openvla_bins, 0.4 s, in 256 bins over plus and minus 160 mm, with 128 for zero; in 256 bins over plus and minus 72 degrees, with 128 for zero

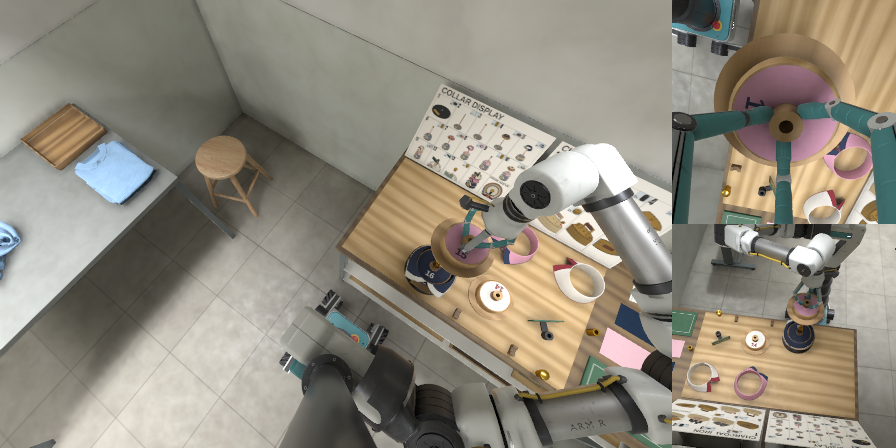R 330 45 703, 1 36 93, 77 -60 22, 25, tips 0 -18 199, 19 10 199, -16 9 199. Base. Camera 1036, -1 -36 -93

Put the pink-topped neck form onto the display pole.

128 135 145 129 128 128 15 128 128 128 128 128 128 128 128 128 128 128 128
